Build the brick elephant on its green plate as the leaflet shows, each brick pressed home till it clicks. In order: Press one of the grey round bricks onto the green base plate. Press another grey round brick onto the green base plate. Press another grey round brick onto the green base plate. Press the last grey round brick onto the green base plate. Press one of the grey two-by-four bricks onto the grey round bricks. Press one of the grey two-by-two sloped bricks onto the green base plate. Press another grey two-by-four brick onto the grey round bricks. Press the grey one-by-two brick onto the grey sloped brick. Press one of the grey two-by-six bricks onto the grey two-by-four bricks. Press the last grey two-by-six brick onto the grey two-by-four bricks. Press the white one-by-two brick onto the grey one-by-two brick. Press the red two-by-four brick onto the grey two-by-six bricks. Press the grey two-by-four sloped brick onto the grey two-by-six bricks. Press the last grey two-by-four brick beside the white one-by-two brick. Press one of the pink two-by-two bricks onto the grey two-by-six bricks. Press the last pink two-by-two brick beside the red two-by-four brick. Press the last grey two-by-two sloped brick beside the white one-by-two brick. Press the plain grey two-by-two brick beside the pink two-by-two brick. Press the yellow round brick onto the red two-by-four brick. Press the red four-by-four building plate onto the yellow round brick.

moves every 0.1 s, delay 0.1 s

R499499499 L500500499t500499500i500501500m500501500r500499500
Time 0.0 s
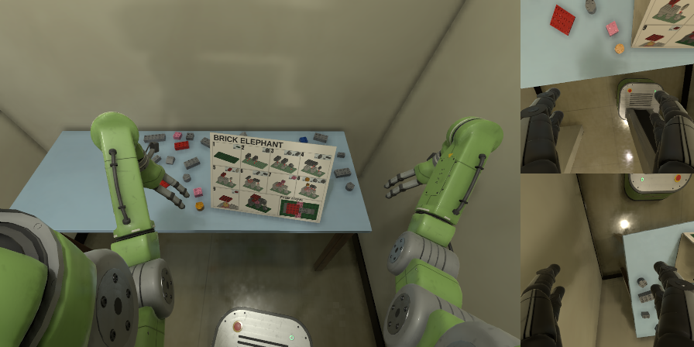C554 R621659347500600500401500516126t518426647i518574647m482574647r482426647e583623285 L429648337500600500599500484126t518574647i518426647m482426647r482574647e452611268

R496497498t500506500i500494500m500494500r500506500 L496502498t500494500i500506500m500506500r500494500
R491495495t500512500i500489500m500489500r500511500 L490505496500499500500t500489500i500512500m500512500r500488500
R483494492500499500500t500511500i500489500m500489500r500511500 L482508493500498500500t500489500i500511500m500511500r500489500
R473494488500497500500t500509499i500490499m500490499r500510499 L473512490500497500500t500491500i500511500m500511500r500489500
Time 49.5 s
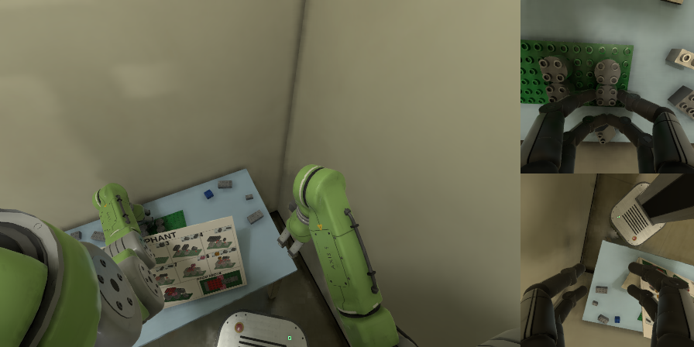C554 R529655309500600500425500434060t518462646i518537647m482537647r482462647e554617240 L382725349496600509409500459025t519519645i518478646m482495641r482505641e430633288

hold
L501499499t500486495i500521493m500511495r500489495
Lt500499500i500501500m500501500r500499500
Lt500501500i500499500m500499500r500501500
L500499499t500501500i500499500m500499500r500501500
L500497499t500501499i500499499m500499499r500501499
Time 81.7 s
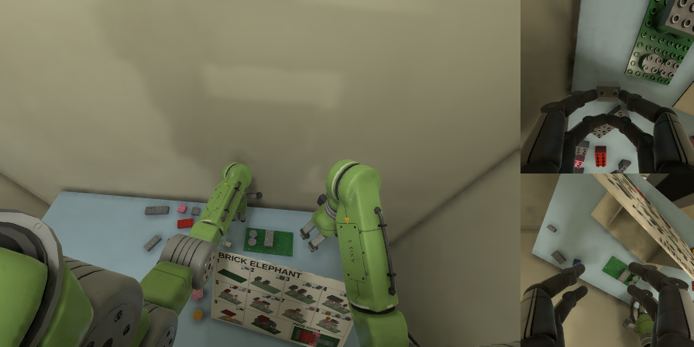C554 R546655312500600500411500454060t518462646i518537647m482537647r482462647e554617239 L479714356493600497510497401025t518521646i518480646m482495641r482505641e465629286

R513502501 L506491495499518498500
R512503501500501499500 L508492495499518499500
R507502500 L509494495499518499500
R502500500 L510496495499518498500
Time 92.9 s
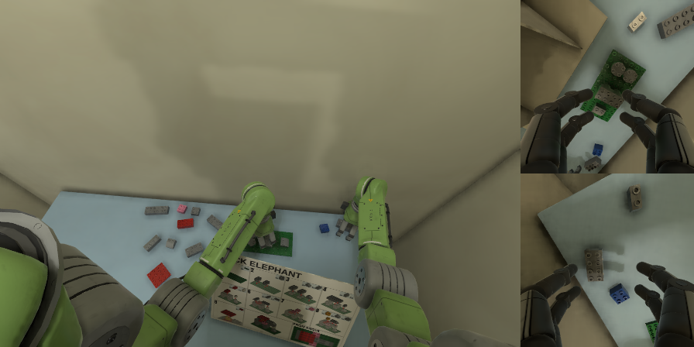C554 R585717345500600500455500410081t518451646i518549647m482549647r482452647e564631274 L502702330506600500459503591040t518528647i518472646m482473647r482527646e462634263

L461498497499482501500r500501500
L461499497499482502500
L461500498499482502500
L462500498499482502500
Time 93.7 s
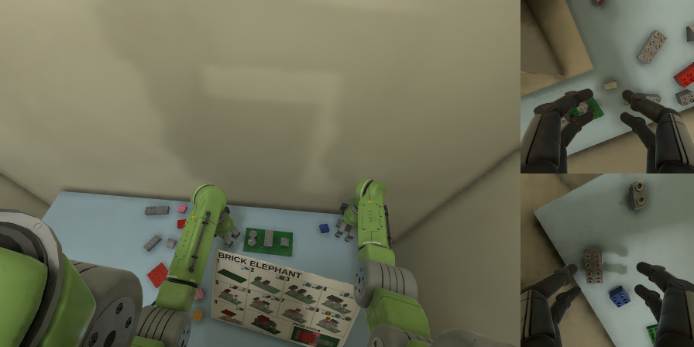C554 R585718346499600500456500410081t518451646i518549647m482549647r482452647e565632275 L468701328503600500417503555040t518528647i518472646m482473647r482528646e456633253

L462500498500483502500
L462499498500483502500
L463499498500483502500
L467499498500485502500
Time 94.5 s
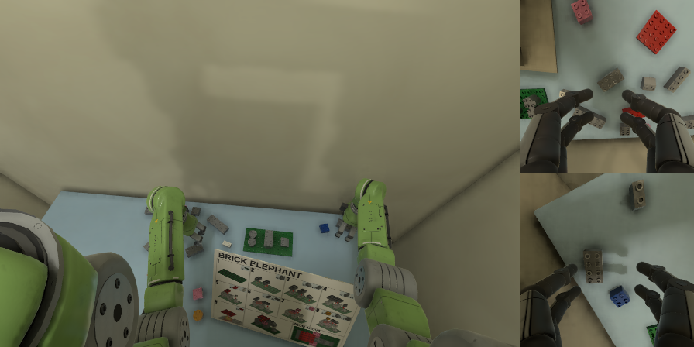C554 R585718346500600500456500410081t518451646i518549647m482549647r482452647e565632275 L440701327501600500401501517040t518528647i518472646m482473647r482528646e457633252

hold
L500500499
hold
hold
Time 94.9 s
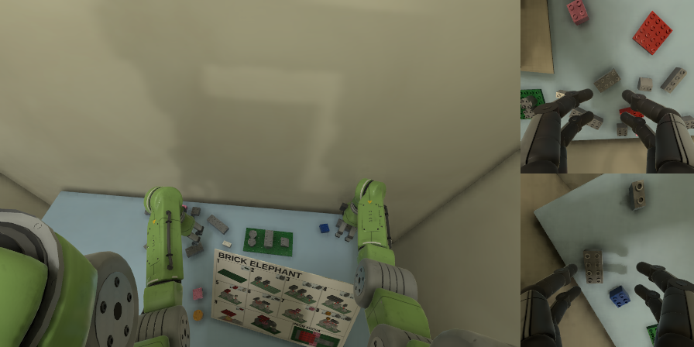C554 R585718346500600500456500410081t518451646i518549647m482549647r482452647e565632275 L439701327500600500401500517040t518528647i518472646m482473647r482528646e457633252

R501501499
R502503500
R503506500
R503509501
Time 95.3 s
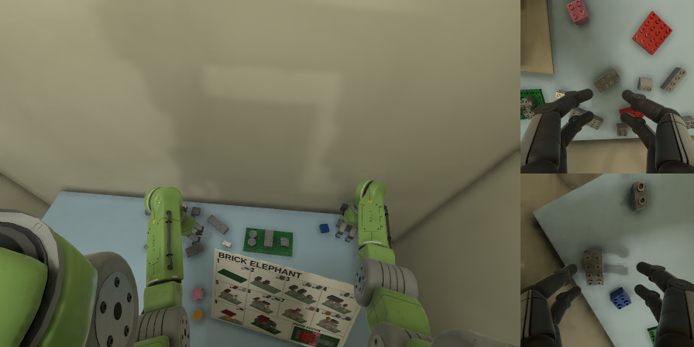C554 R586720346500600500456500410081t518451646i518549647m482549647r482452647e565632275 L439701327500600500401500517040t518528647i518472646m482473647r482528646e457633252

R502513500
R501514500500500499500
R500513499
R500509499
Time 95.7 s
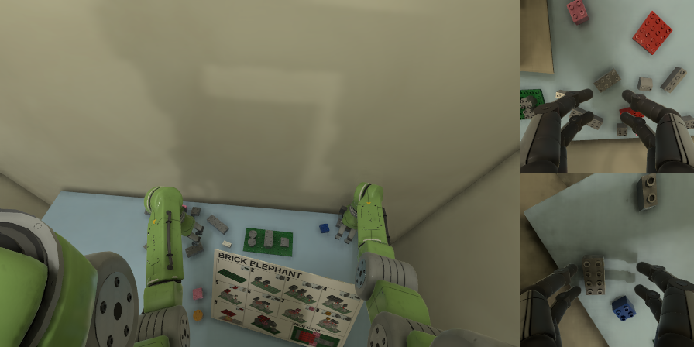C554 R587725346500600500456500410081t518451646i518549647m482549647r482452647e566632278 L439701327500600500401500517040t518528647i518472646m482473647r482528646e457633252

hold
R500500499
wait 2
Rt500506500i500495500m500495500r500505500
hold
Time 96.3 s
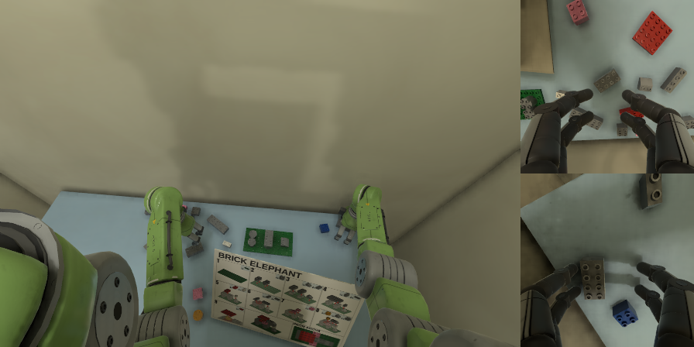C554 R587727346500600500456500410081t518451646i518549647m482549647r482452647e566632279 L439701327500600500401500517040t518528647i518472646m482473647r482528646e457633252

Rt500505500i500495500m500495500r500505500
Rt500504500i500495500m500495500r500505500
Rt500504500i500495500m500495500r500505500
Rt500504500i500495500m500495500r500505500
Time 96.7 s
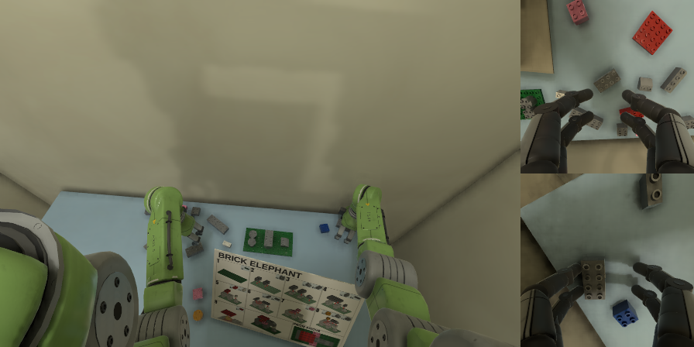C554 R587727346500600500456500410069t518458646i518543646m482543646r482457647e566632279 L439701327500600500401500517040t518528647i518472646m482473647r482528646e457633252

Rt500505500i500495500m500495500r500505500
Rt500505500i500495500m500495500r500505500
Rt500505500i500495500m500495500r500505500
Rt500505500i500495500m500495500r500505500
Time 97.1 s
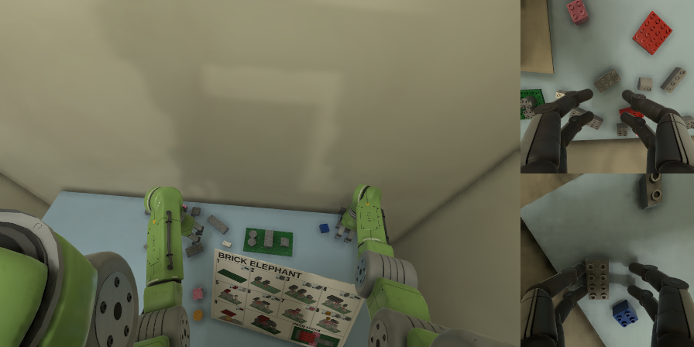C554 R587727346500600500456500410057t518464646i518537647m482537647r482463647e566632279 L439701327500600500401500517040t518528647i518472646m482473647r482528646e457633252

Rt500505500i500495500m500495500r500505500
Rt500505500i500495500m500495500r500505500
Rt500505500i500495500m500495500r500505500
Rt500505500i500495500m500495500r500505500
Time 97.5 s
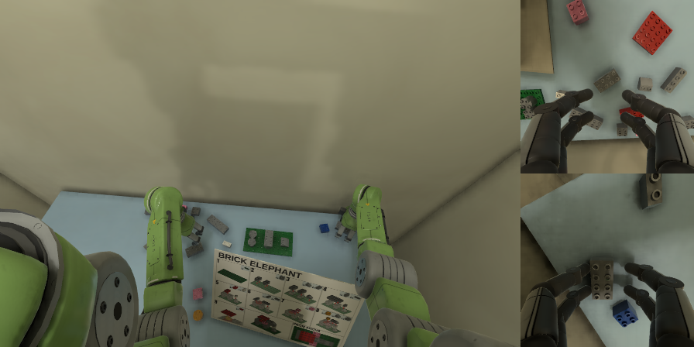C554 R587727346500600500456500410045t518470646i518531647m482531647r482469647e566632279 L439701327500600500401500517040t518528647i518472646m482473647r482528646e457633252

Rt500505500i500495500m500495500r500505500
Rt500505500i500495500m500495500r500505500
Rt500505500i500495500m500495500r500505500
Rt500505500i500495500m500495500r500505500
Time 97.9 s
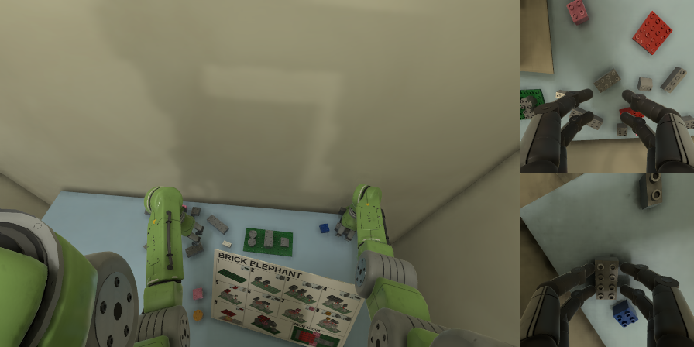C554 R587727346500600500456500410033t518477646i518526647m482526647r482475647e566632279 L439701327500600500401500517040t518528647i518472646m482473647r482528646e457633252

Rt500502500i500499500m500495500r500505500
Ri500498499m500498499r500502499
Rt500511496i500483494m500484494r500516494
Rt500521491i500469487m500471487r500529487
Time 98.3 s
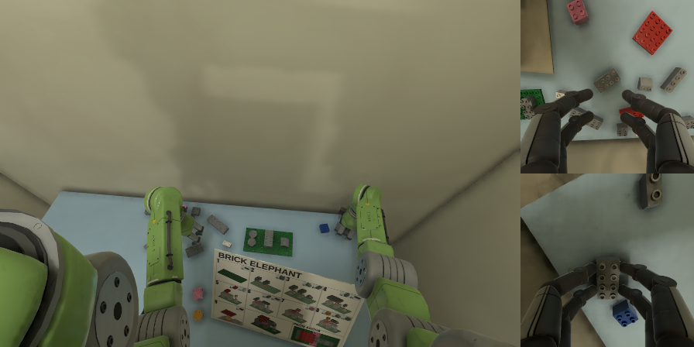C554 R587727346500600500456500410029t518479647i518524647m482522647r482478647e566632279 L439701327500600500401500517040t518528647i518472646m482473647r482528646e457633252

Rt500527486i500462480m500463480r500538480
Rt500526487i500463481m500464481r500537481
Rr500536481
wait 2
R499493499
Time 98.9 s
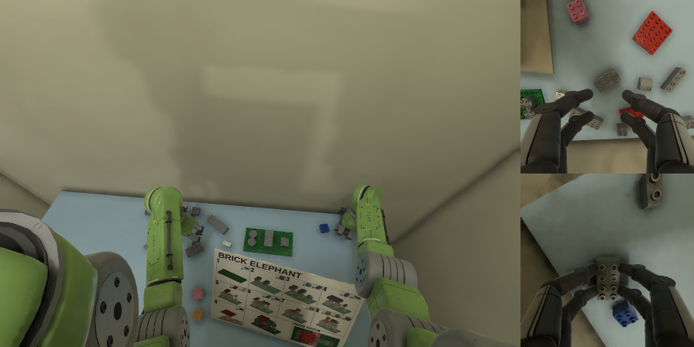C554 R587727346500600500456500410025t518481646i518522646m482521646r482480646e566632279 L439701327500600500401500517040t518528647i518472646m482473647r482528646e457633252

R497486499
R491478499500502500500
R483474497500505500500
R473473496500511500500
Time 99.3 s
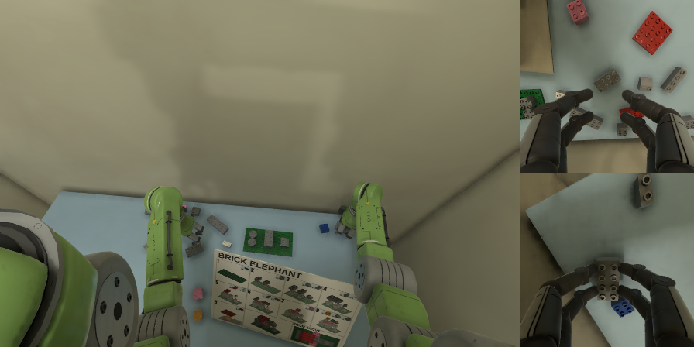C554 R585722346500600500455500411025t518481646i518522646m482521646r482480646e565632276 L439701327500600500401500517040t518528647i518472646m482473647r482528646e457633252

R465476495499515501500
R459481495499517501500
R456486495500518500500
R454491495500518500500
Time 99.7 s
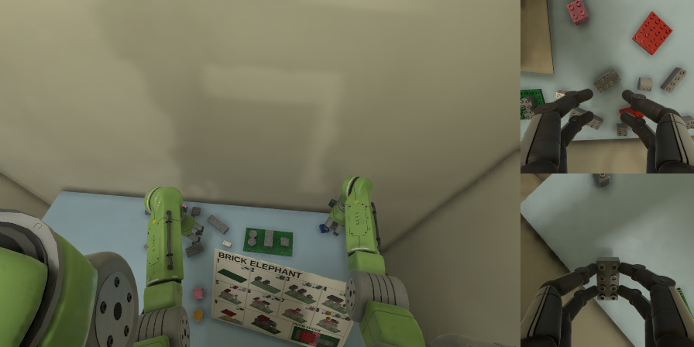C554 R571712344500600500438500422025t518481646i518522646m482521646r482480646e559633270 L439701327500600500401500517040t518528647i518472646m482473647r482528646e457633253

R454494495499518501500
R454497494499518501500 L500499499
R454498494500518501500
R454499494500517501500
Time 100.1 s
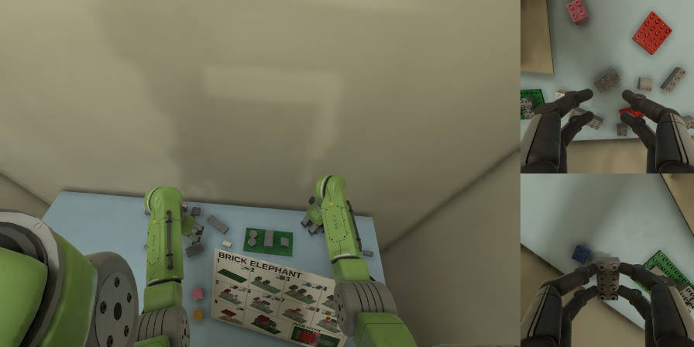C554 R551709342501600500419501441025t518481646i518522646m482521646r482480646e553635266 L439701327500600500401500517040t518528647i518472646m482473647r482528646e457633252

R454499494500517501500
R454500494500518500500
R454501494500518500500
R454501495500518501500
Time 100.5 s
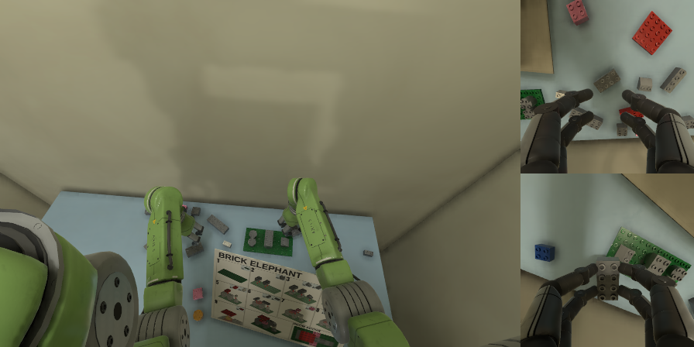C554 R531709340501600500406501465025t518481646i518522646m482521646r482480646e547635265 L439701327500600500401500517040t518528647i518472646m482473647r482528646e457633252

R454501494500517501500
R455502494500517501500
R457504494500517501500
R463505495500515501500
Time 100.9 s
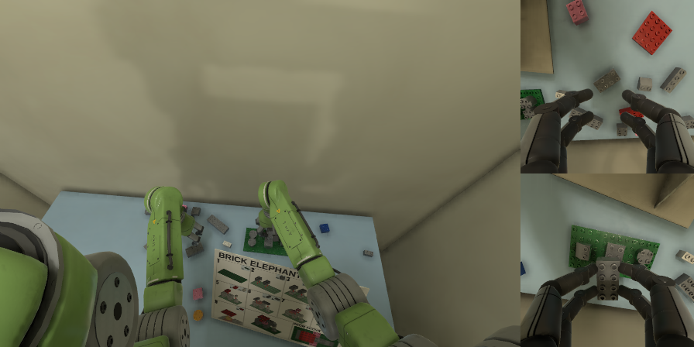C554 R510710337501600499400501491025t518481646i518522646m482521646r482480646e541635268 L439701327500600500401500517040t518528647i518472646m482473647r482528646e457633252

R469506496500511501500
R479507497501506501500
R488507497
R495504498
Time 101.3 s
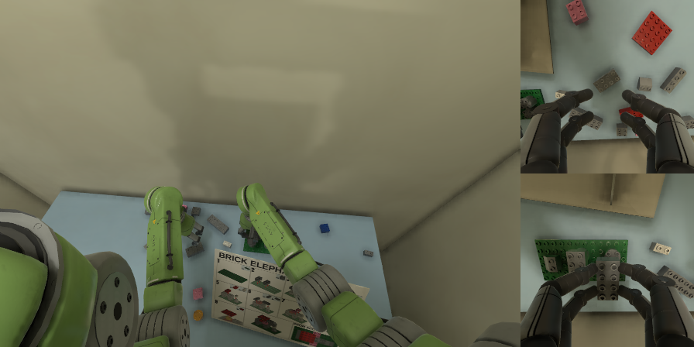C554 R497713336501600499400501508025t518481646i518522646m482521646r482480646e535634271 L439701327500600500401500517040t518528647i518472646m482473647r482528646e457633252

hold
hold
hold
hold
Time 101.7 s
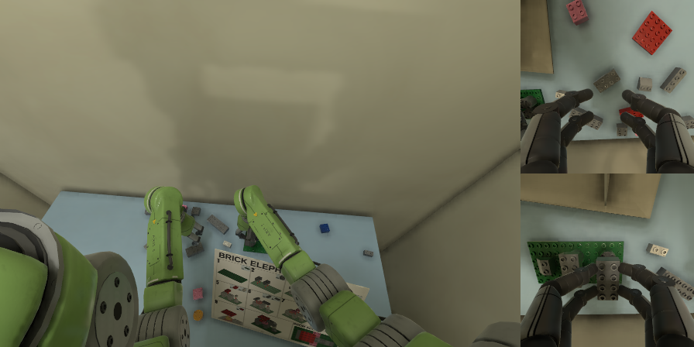C554 R495714335501600500400501508025t518481646i518522646m482521646r482480646e534634271 L439701327500600500401500517040t518528647i518472646m482473647r482528646e457633252

hold
R502500499
hold
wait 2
R500501498
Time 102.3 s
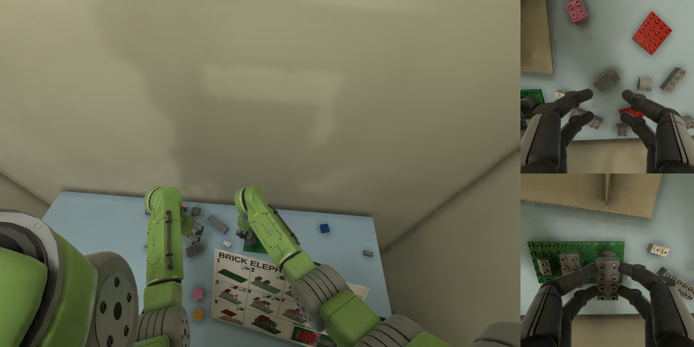C554 R495714335501600500400501508025t518481646i518522646m482521646r482480646e534634271 L439701327500600500401500517040t518528647i518472646m482473647r482528646e457633252

R500503497499500501500
R500507498
R501510499
R501510499
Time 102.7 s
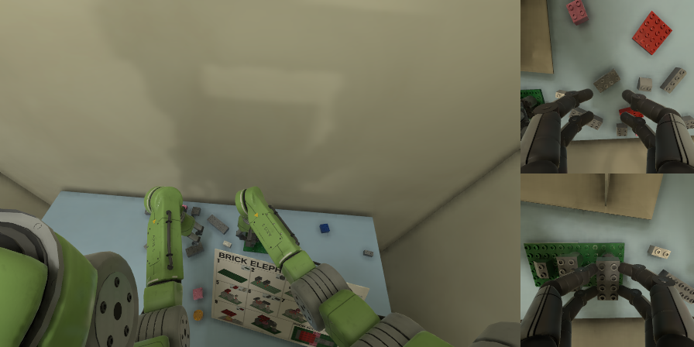C554 R495717335500600499400500508025t518481646i518522646m482521646r482480646e534634272 L439701327500600500401500517040t518528647i518472646m482473647r482528646e457633252

R501508499
R500506499
R500503499
hold
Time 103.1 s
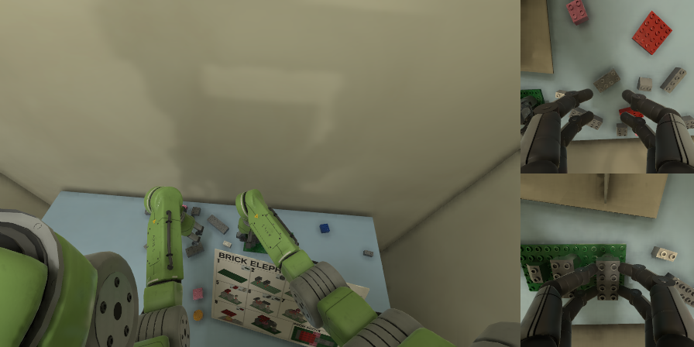C554 R495720335500600499400500508025t518481646i518522646m482521646r482480646e533634273 L439701327500600500401500517040t518528647i518472646m482473647r482528646e457633252

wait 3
R501502498
R501505498
R502509497
R503512496
